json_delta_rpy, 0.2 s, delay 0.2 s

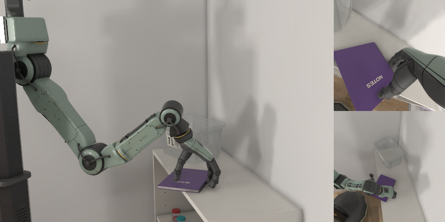R 263 -569 33, -3 21 -98, 65 -74 -18, 100, tips 20 -3 148, 28 116 150, 5 116 150, -16 117 145. Camera -999 -1254 543, 83 52 -18, 52 -85 -3

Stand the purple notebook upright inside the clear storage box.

{"arm": {"grip": 0.86}}
